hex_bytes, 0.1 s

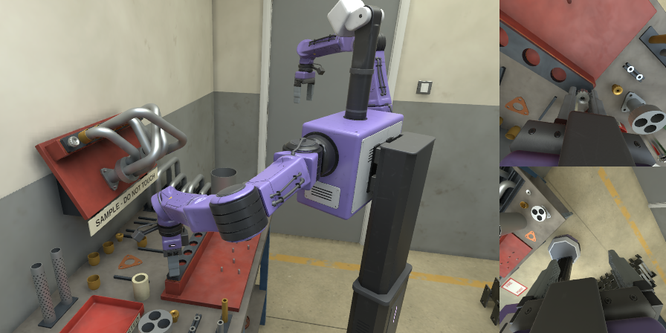R 250 256 1523, 0 100 0, 66 0 75, 94. L -207 625 790, 1 100 0, 27 0 -96, 26. Base. Camera 1523, 1 36 93, 100 -2 0

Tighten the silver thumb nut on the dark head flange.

8008008008008008000008008008007FC7FDA50FFF800800800
